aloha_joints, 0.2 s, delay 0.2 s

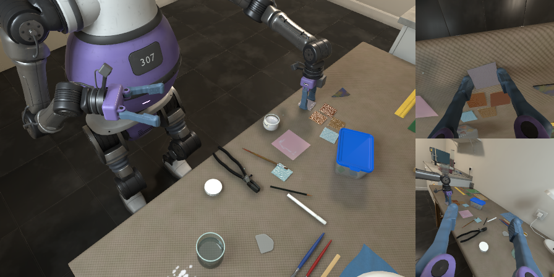R joints -7 15 0 144 -121 56 -26, 405 -126 293, 67 74 -7, 74 -67 1, 100. L joints 33 50 -35 81 55 -83 22, 526 446 17, 13 1 -99, -14 99 0, 49. Torso joints 236. Camera 871 -386 797, -47 43 -78, 68 74 0
[0.585, 0.871, -0.617, 1.409, 0.952, -1.446, 0.386, 0.49, -0.114, 0.264, -0.005, 2.509, -2.114, 0.976, -0.458, 1.00, 0.236]

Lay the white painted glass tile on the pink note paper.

[0.602, 0.890, -0.603, 1.445, 0.968, -1.489, 0.398, 0.38, -0.113, 0.264, -0.005, 2.509, -2.114, 0.976, -0.457, 1.00, 0.236]
